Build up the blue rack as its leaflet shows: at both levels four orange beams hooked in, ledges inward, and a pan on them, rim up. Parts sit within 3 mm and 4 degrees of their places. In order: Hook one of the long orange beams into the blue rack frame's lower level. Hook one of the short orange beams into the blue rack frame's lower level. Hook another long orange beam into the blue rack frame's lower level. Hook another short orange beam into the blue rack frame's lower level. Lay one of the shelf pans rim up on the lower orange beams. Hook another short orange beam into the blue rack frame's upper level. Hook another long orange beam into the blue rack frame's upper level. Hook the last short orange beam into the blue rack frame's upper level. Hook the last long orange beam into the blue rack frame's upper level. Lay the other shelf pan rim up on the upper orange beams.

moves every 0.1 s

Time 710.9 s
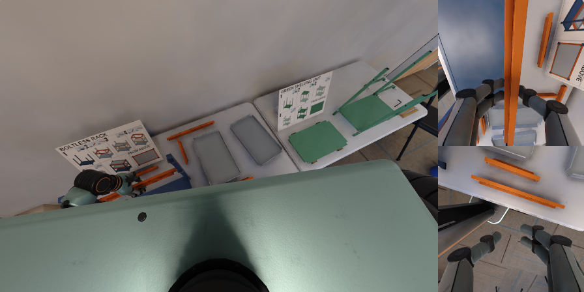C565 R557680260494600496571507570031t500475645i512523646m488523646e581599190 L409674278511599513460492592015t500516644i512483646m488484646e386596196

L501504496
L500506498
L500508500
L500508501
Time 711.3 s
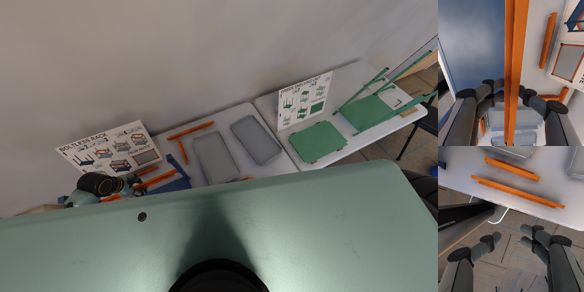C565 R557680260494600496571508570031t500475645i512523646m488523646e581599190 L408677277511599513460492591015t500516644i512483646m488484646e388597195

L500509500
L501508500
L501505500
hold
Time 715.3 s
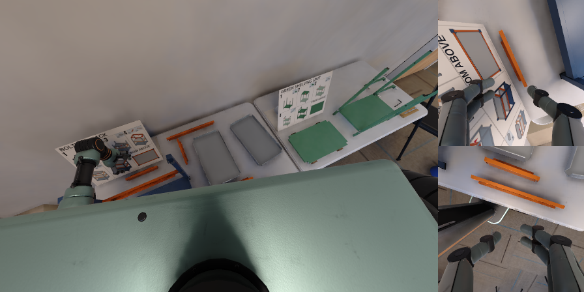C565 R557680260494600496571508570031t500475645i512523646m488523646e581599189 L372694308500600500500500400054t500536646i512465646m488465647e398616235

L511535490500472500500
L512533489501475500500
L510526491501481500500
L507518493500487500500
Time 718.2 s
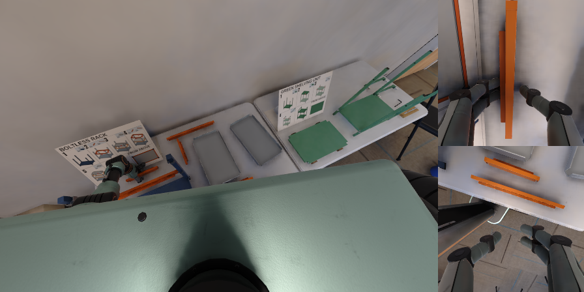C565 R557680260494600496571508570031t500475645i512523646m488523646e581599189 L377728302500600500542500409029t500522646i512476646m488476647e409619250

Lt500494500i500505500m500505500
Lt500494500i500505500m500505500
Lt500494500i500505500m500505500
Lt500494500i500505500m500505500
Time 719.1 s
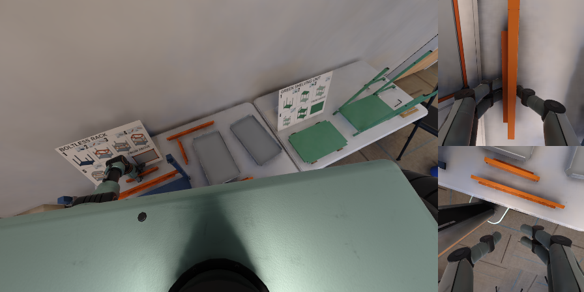C565 R557680260494600496571508570031t500475645i512523646m488523646e581599189 L378728302500600500542500409015t500514645i512481646m488482647e409619250

Li500520492m500520492
Lt500477488
hold
L501498500
hold
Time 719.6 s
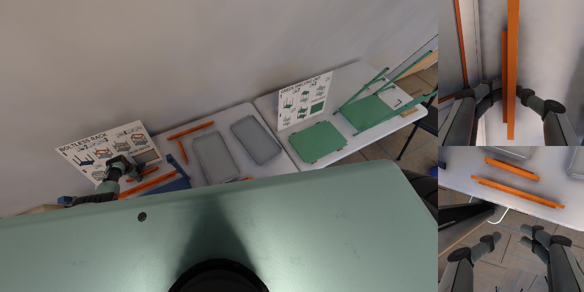C565 R557680260494600496571508570031t500475645i512523646m488523646e581599189 L378728302500600500542500409015t500513645i512481646m488482647e409619250

hold
L500497499
L500495499
L500492499
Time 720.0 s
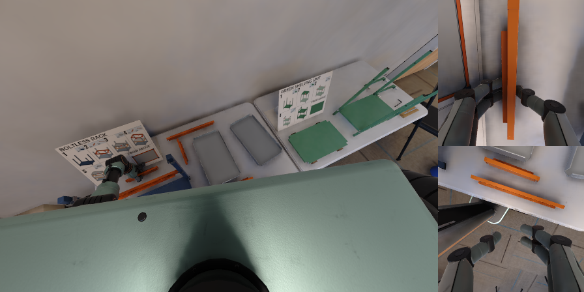C565 R557680260494600496571508570031t500475645i512523646m488523646e581599189 L378727302500600500542500409015t500513645i512481646m488482647e409619249

L500488499
L500482499
L500476499500499500500
L499469501500494500500
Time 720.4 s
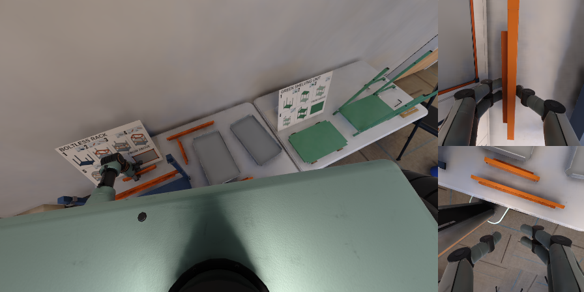C565 R557680260494600496571508570031t500475645i512523646m488523646e581599189 L377718302499600500543500410015t500513645i512481646m488482647e408620241

L497463502499488501500
L492452505497482501500
L487445506496478501500
L482441505497477501500
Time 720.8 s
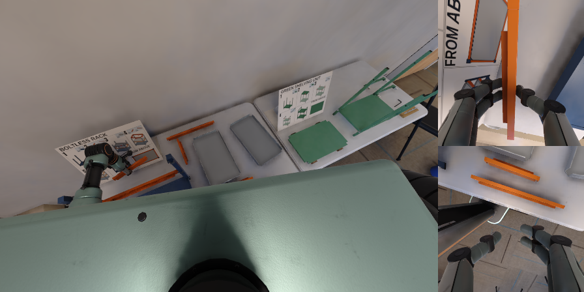C565 R557680260494600496571508570031t500475645i512523646m488523646e581599189 L373697304498600496567498426015t500513645i512481646m488482647e401618235

L479440503497477500500
L474442500498476500500
L471444498498476500500
L469446496499475500500
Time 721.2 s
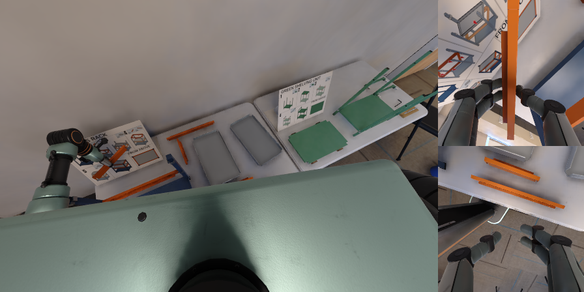C565 R557680260494600496571508570031t500475645i512523646m488523646e581599189 L361672304499600492589497454015t500513645i512481646m488482647e388608234

L466446496500474500500
L464448497500474500500
L462448498500474500500
L464453498500475500500
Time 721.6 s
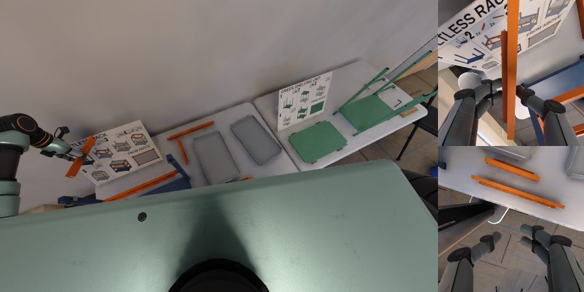C565 R557680260494600496571508570031t500475645i512523646m488523646e581599189 L345650303502600493600497492015t500513645i512481646m488482647e374593233

L466458498500476500500
L473467499501481500500t500478489m500521491
L482477499501487501500
L493488499500494501500
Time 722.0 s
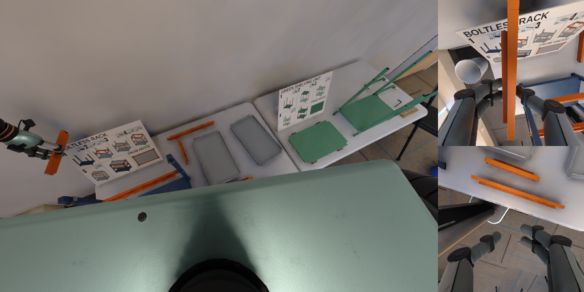C565 R557680260494600496571508570031t500475645i512523646m488523646e581599189 L335638303504600494598497517015t500513645i512481646m488482646e369584236

hold
hold
L501499499
hold
B496495496
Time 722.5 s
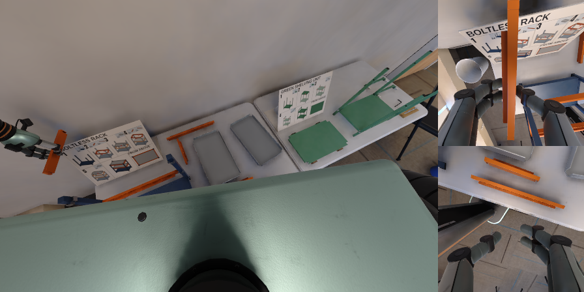C565 R557680260494600496571508570031t500475645i512523646m488523646e581599189 L334638303503600494598498517015t500513645i512481646m488482646e369584236

B490485490
B483475484
B476466478
B470458472
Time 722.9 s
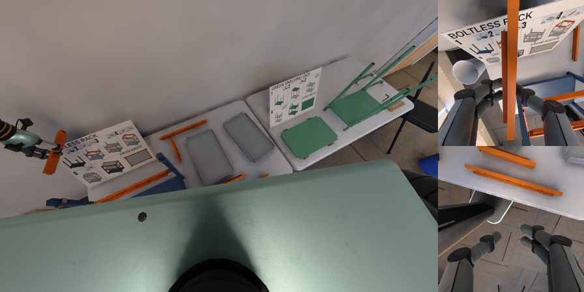C565 R559680260494600495571507570031t500475645i512523646m488523646e585598188 L336638302504600494598497517015t500513645i512481646m488482646e372583234

B467453469
B464449467
B462447465
B464451467
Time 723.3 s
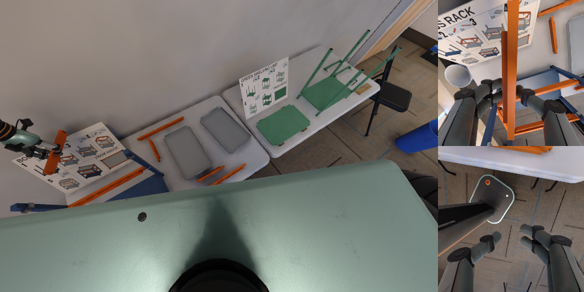C565 R557680260494600496571508570031t500475645i512523646m488523646e581599189 L334637303503600494598498517015t500514645i512481646m488482646e369583236

B466453468
B470457471
B475465476
B481473482
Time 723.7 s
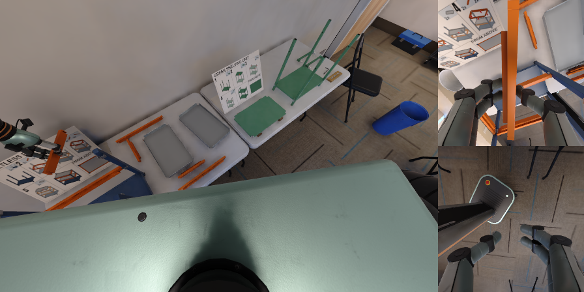C565 R557681261493600496571508570031t500475645i512523646m488523646e579599190 L334637303503600494598498517015t500514645i512481646m488482646e367584237

B487482488
B495492495
hold
hold
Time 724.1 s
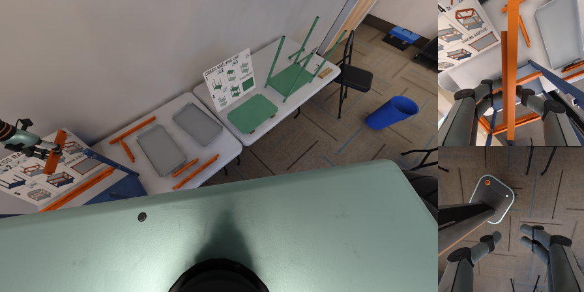C565 R557680261493600496571508570031t500475645i512523646m488523646e580599190 L334637303503600494598498517015t500514645i512481646m488482646e368584237

hold
hold
hold
L509496511502497500500
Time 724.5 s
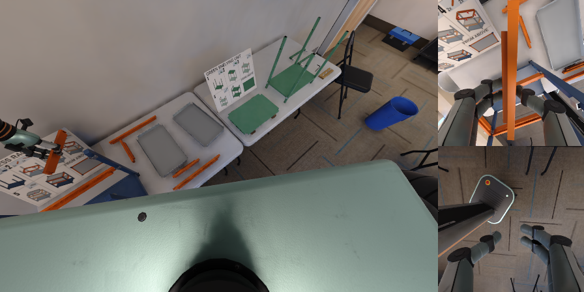C565 R558680260494600496571508570031t500475645i512523646m488523646e582599189 L335638303503600494598498517015t500514645i512481646m488482646e370584236

L513497525503494500500
L520499541504491500500t500478490i500521491
L526500551505489500500
L535501553506488501500
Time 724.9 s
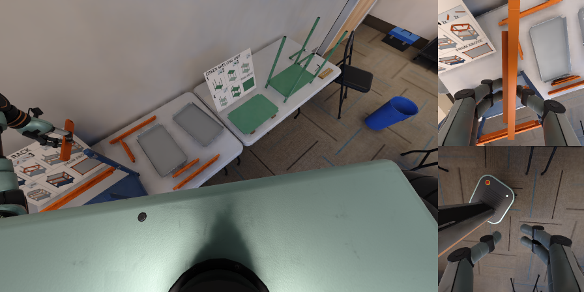C565 R557680260494600496571507570031t500475645i512523646m488523646e581599189 L342638319504600500595496530015t500514645i512481646m488482646e376591249

L543501547506487501500
L549504532505488501500
L552507516505491501500
L556510499504494501500
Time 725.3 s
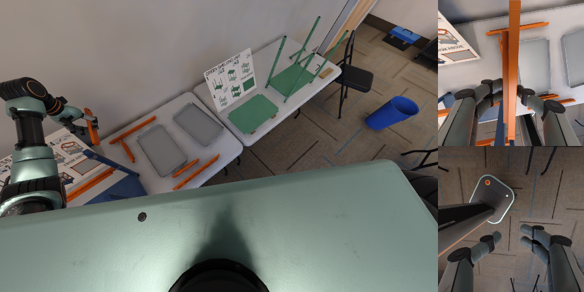C565 R557680260494600495571508570031t500475645i512523646m488523646e581599189 L362640334502600509589494545015t500514645i512482646m488482646e386600256

L559512486502496501500
L557514475501498500500
L552516468
L547519461499499500500
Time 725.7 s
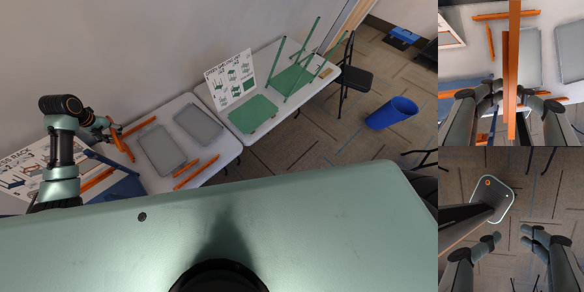C565 R557680260494600496571508570031t500475645i512523646m488523646e581599189 L386647326500599511587494549015t500514645i512482646m488483646e393611243

L542522455498499501500
L531525451496499501500
L520528449495498501500
L509529448494498502500
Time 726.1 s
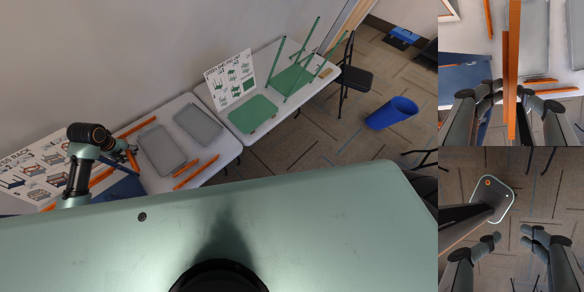C565 R557680260494600496571508570031t500475645i512523646m488523646e581599189 L400658305497600506586499551015t500514645i512482646m488483646e397615223

L500526453494499502500
L496520463495499501500
L495513476496499501500
L498506487
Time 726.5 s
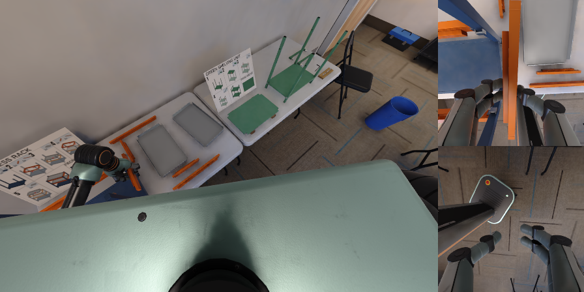C565 R557680260494600496571508570031t500475645i512523646m488523646e581599190 L399667289495600499585505552015t500514645i512482646m488483646e395611210

L500501496
hold
hold
hold
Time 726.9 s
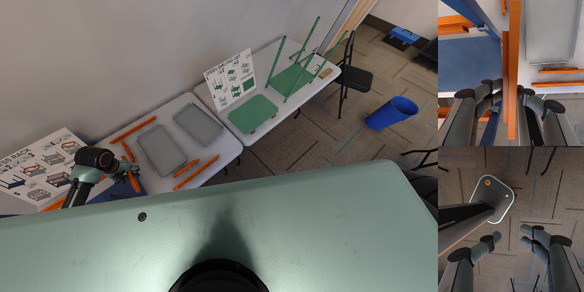C565 R557680260494600496571508570031t500475645i512523646m488523646e581599190 L399668287495600498585505552015t500514645i512482646m488483646e394610209

hold
L500500500
hold
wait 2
L493503497500502499500
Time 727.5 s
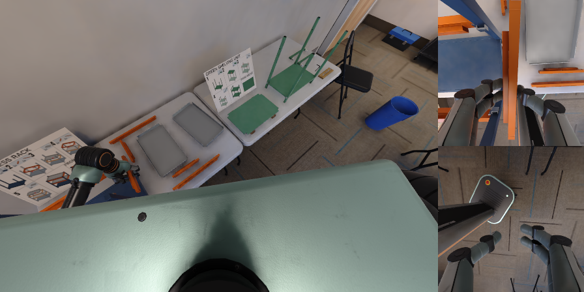C565 R557680260494600496571508570031t500475645i512523646m488523646e581599189 L399668287495600498585505552015t500514645i512482646m488483646e394610209

L487507494500503498500
L486508492
L488507491500501500500
L490505491500501500500
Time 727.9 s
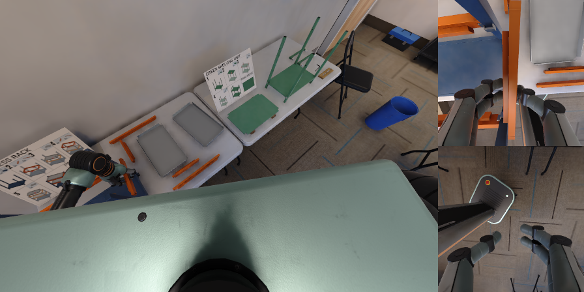C565 R557680260494600496571508570031t500475645i512523646m488523646e581599190 L393672284496600498587504550015t500514645i512482646m488483646e388604207

L493504491
L496503491
L498502492500498500500
L498501494500495500500
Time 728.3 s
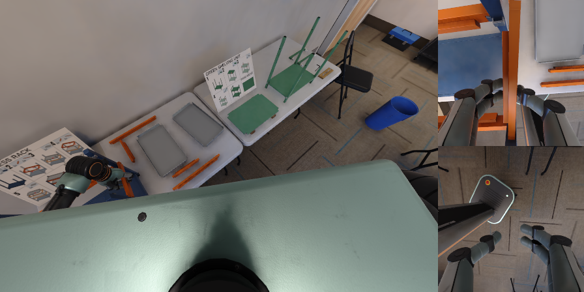C565 R557680260494600496571508570031t500475645i512523646m488523646e581599190 L390673281497600499586504550015t500514645i512482646m488483646e384599205

L497501495500494500500
L496502496500493500500
L496503497500494500500
L498504499500496500500
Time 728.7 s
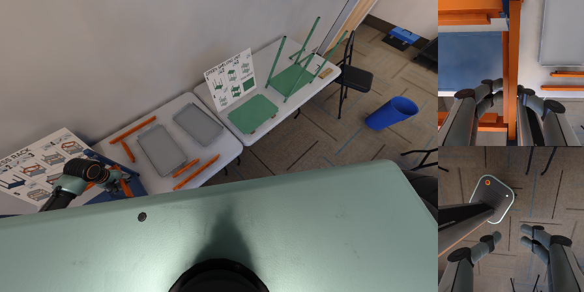C565 R557680260494600496571508570031t500475645i512523646m488523646e581599190 L388675279497600498581503558015t500514645i512482646m488483646e382597204

L500506500
L501508500
L501509500
L501509500
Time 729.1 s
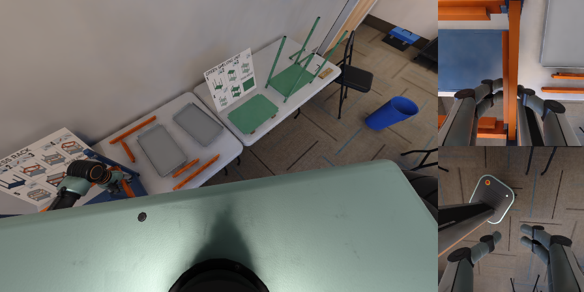C565 R557680260494600496571508570031t500475645i512523646m488523646e581599190 L388679279497600498580503559015t500514645i512482646m488483646e385600204

L500508500
L500504500
L501501500
hold
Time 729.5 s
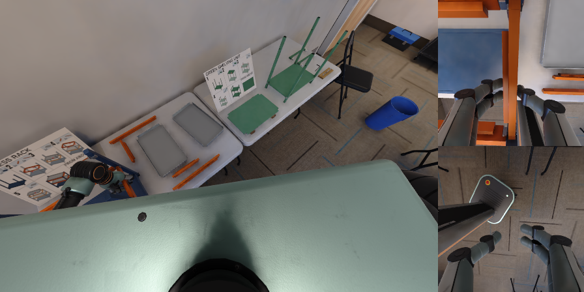C565 R557680260494600496571508570031t500475645i512523646m488523646e581599190 L388681280497600498580503559015t500514645i512482646m488483646e387602204

hold
L500500500t500482492i500515495m500515495
L500499500t500494498i500505499m500505499
Lt500501500i500499500m500499500
L500498500t500502500i500498500m500498500
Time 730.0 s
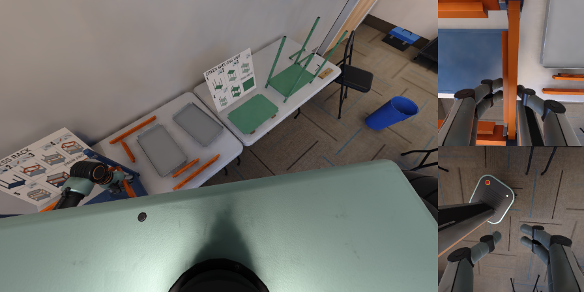C565 R557680260494600496571508570031t500475645i512523646m488523646e581599190 L388681279497600498580503559017t500515646i512481647m488482647e387602204

L500494500t500503500i500497500m500497500
L501489500t500504500i500496500m500496500
L501482500t500509500i500495500m500495500
L501477500500501501500t500507500i500497500m500497500
